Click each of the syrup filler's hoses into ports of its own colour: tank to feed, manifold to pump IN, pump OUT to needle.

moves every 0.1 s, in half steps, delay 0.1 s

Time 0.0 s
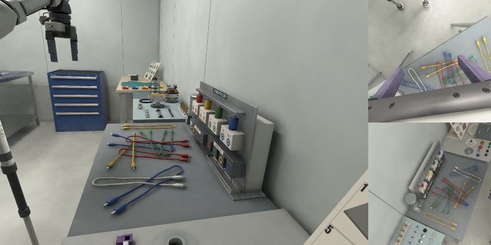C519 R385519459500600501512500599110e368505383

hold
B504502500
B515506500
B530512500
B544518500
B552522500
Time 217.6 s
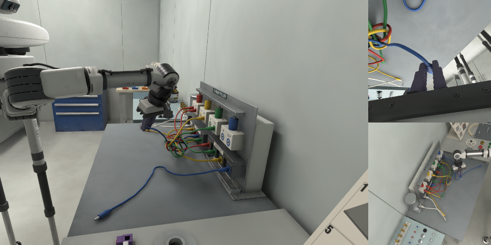C519 R467577438467589531432500427013e407530376

R555482480506564501500
R557484479506564501500
R555484480506564501500e488518484
R555484480506562501500
R557484479507564500500
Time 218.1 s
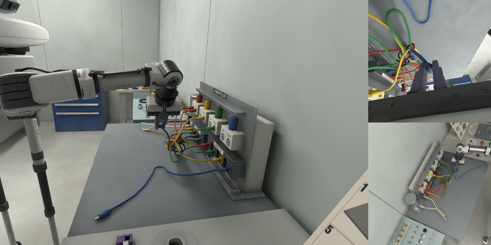C519 R481572433488587548403500475013e405534373

R557482479506564498500
R555484480506564498500e477480490
R555484480506564498500
R556486477505564496500e483492491
R556486477504564495500
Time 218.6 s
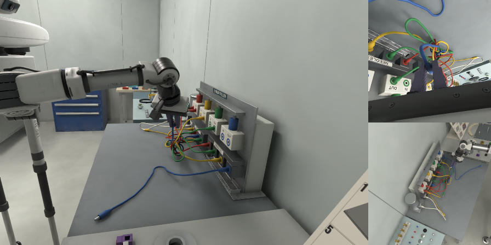C519 R496568428517583553405500532013e401532370

R556488477505564496500
R556488477504564495500e494484502
R554492479504562495500e502494503
R555500480502560493500e509502506
R554508481502558493500e514504509
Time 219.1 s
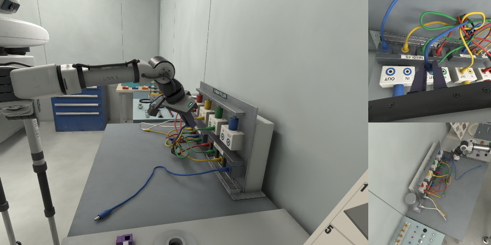C519 R510565422546580538437500578013e399530369

R548516484502552493500e517502512
R543522487501542494500e521504514
R534528492500530497500e524516512
R529530495500520497500
R520528497
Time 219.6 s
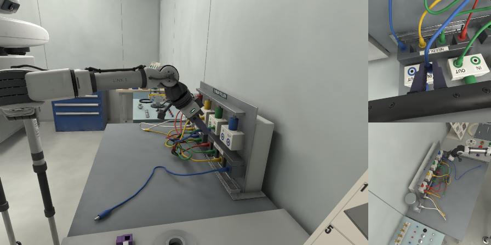C519 R522570419561577517473500596013e404532372

R513522500
R506516501
R504510502
hold
hold
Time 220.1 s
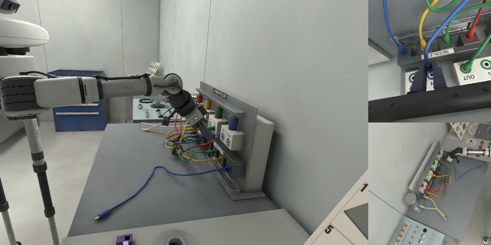C519 R525575419562577515477500597013e406534373

hold
R502500496
R505498496498500501500
R506496495
R508494497500500503500
R508496497
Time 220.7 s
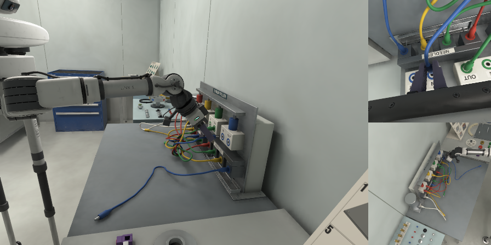C519 R526575418562577514477500597013e407535374

R508498501
R510498500
R511500501
R511500501
R510502503
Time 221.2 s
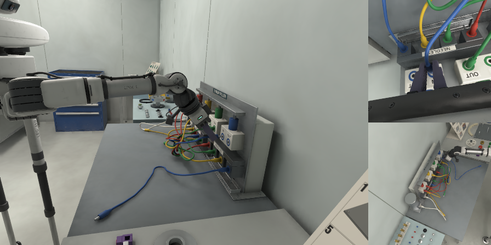C519 R529575418561578515477500597013e409535376

R510502503
R511502501
R513502500499500498500
R514500502
R517500502499502496500
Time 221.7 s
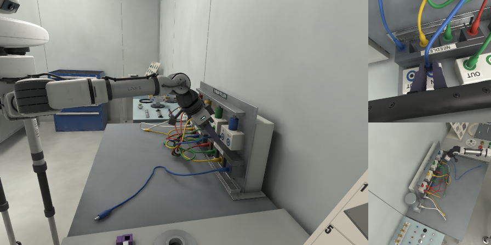C519 R531575419561578515477500597013e411536377

R520500503501502494500
R520498503
R525498503501500494500e510500510
R528498504e509498511
R531498504501500492500
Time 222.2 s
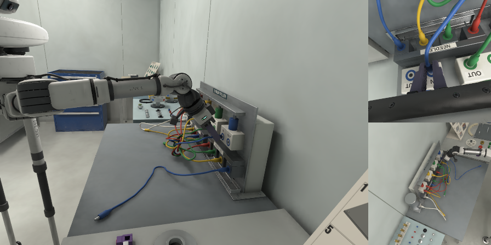C519 R532575419561578514477500597013e412536378

R534498504501500489500
R535498506
R503502500500500500500
hold
hold
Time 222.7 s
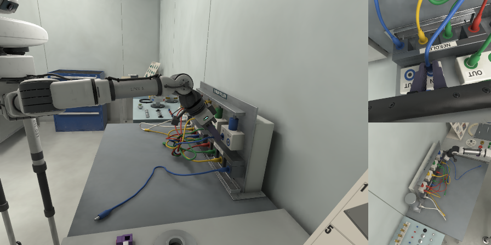C519 R533575419561578515477500597013e413536379

hold
hold
hold
R500502500498500504500
R497502500498500507500
R497502500498500507500
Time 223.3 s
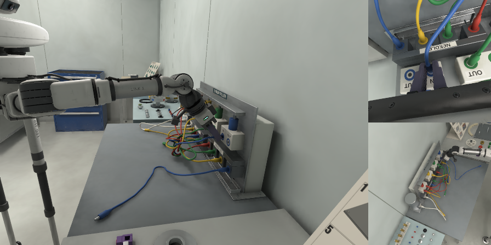C519 R533575419561578515477500597013e413536379

hold
hold
R497504500500500503512
hold
hold
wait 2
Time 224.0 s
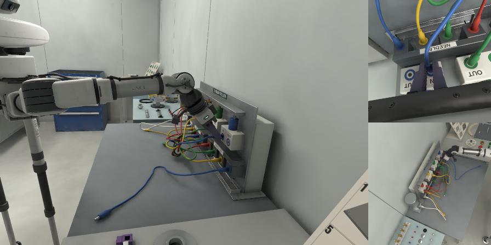C519 R533575419560579514477500597013e413536379

hold
hold
R497494500
R492488499
R482480493498504501500
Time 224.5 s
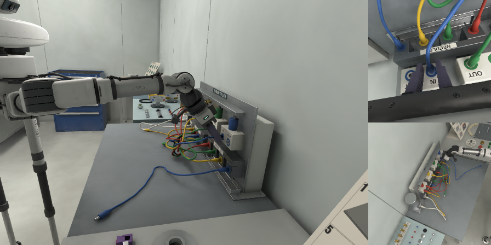C519 R532575419559580514477500597025e413536380

R471472489500510503500
R457466480500520503500
R445466471500532503500e462472476
R433474458498548504500e463490471
R422486451498562504500e467504470
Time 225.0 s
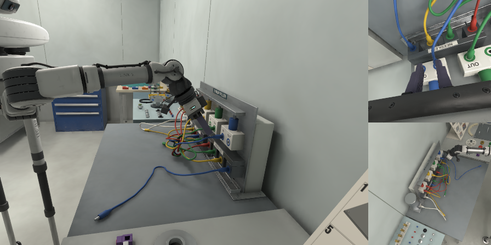C519 R522567414559581503495500600025e407530376

R416500443499574506500e469500476
R413510438499580506500e477500483
R409520437499584506500e480496487
R409526437501586504500e481490492
R409528437502586506500e482486493
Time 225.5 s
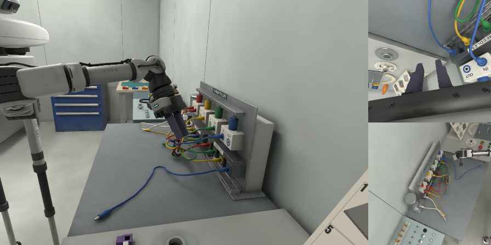C519 R500569399544584467558501581025e399530370

R407530438504584505500e482488493
R407532438504584505500e481496489
R409534437505584504500e477492490
R409536437504584502500e476494488
R410540438504584502500e471506482
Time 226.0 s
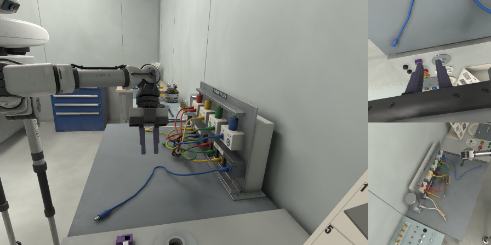C519 R476577383509586451598501520025e394527367

R413552443504580499500e471522475
R419562446504574499500e467532470
R429568454504564499500e466518476
R440572461503552498500e471506485
R458564472502538499500e477510487
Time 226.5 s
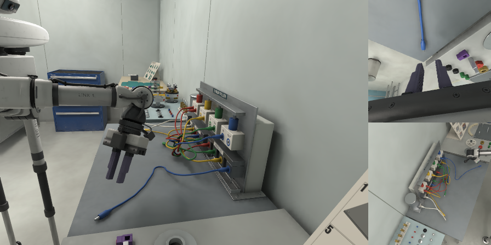C519 R456592370479589459590502457025e385531361

R471554482502526499500e489520489
R484538489500514500500
R494524495500506500500
R499510498
hold
